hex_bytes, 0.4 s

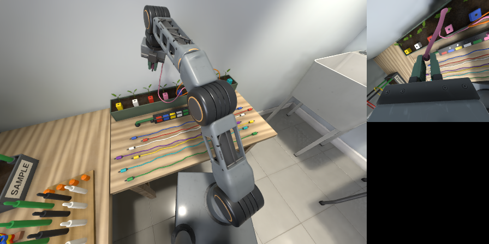R -141 294 552, -29 93 22, 95 30 0, 13. Base. Head 1 53. Camera 603, 0 80 60, 100 0 0

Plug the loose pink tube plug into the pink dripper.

88BA50A177369C54E7FF0800800800800800
